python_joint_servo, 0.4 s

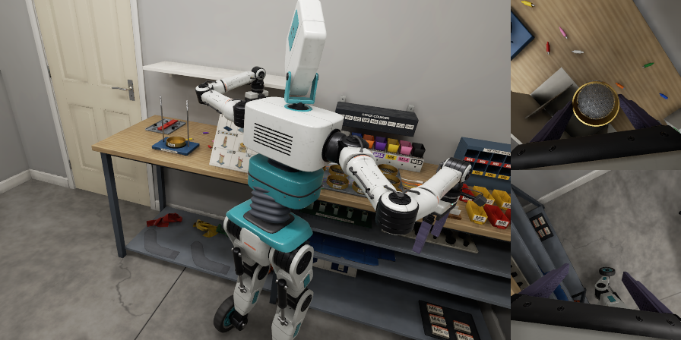R joints 94 137 -86 130 -88 97 -89, 130 -521 113, 0 0 -100, -99 13 0, 128. L joints 98 84 -81 104 -85 106 -75, 379 465 186, 0 0 -100, 100 -10 0, 105. Torso joints 385. Base. Camera -870 -609 750, 68 57 -46, 67 -74 7
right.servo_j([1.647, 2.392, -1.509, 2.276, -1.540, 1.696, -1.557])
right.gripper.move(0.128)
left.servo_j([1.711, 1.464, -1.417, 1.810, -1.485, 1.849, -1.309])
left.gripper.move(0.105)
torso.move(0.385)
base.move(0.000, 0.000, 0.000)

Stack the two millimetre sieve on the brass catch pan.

left.servo_j([1.663, 1.627, -1.393, 1.640, -1.562, 1.845, -1.664])
left.gripper.move(0.093)
